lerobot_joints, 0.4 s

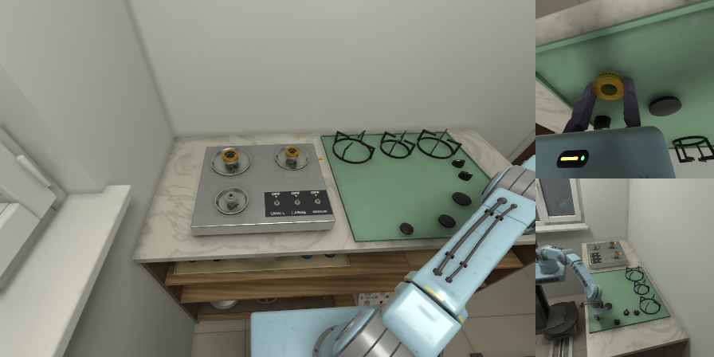R joints 54 68 -10 48 -11 78 -85, 428 -593 891, 0 1 -100, 0 100 1, 40. Torso joints 554. Base. Camera 20 180 1542, 68 -4 -73, -5 -100 0
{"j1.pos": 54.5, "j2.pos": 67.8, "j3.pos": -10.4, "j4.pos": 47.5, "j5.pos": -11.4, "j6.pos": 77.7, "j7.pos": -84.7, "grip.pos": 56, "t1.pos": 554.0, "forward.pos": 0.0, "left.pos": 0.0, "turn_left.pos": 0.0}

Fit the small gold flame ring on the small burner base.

{"j1.pos": 49.5, "j2.pos": 55.7, "j3.pos": -10.1, "j4.pos": 68.8, "j5.pos": -8.3, "j6.pos": 66.5, "j7.pos": -78.8, "grip.pos": 44, "t1.pos": 554.0, "forward.pos": 0.0, "left.pos": 0.0, "turn_left.pos": 0.0}
